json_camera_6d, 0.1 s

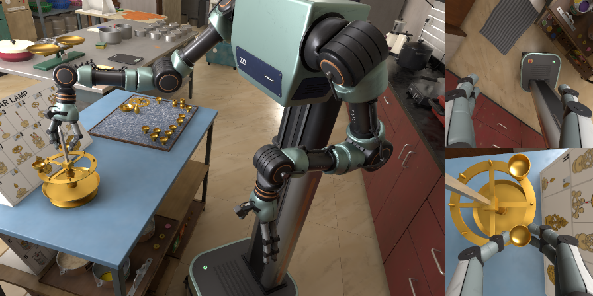R -532 -9 1003, -16 95 27, -96 -21 17, 27, tips 0 -22 145, 12 22 147, -12 23 147. L 88 231 787, -11 83 55, -43 -53 73, 126, tips 0 75 145, 12 -74 147, -12 -74 147. Base. Camera 1526, 10 -83 -55
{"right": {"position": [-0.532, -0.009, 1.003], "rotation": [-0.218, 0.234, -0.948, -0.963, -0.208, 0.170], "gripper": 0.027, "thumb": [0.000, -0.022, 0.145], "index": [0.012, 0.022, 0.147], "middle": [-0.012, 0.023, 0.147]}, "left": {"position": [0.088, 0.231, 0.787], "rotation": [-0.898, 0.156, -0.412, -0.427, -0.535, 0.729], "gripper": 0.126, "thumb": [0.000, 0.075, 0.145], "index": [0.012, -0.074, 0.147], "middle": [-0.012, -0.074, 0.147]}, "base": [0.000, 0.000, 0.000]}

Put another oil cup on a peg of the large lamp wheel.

{"right": {"position": [-0.532, -0.010, 1.003], "rotation": [-0.206, 0.237, -0.949, -0.966, -0.201, 0.160], "gripper": 0.012, "thumb": [0.000, -0.017, 0.144], "index": [0.012, 0.018, 0.146], "middle": [-0.012, 0.019, 0.146]}, "left": {"position": [0.088, 0.231, 0.787], "rotation": [-0.898, 0.155, -0.412, -0.427, -0.534, 0.729], "gripper": 0.126, "thumb": [0.000, 0.075, 0.145], "index": [0.012, -0.074, 0.147], "middle": [-0.012, -0.074, 0.147]}, "base": [0.000, 0.000, 0.000]}
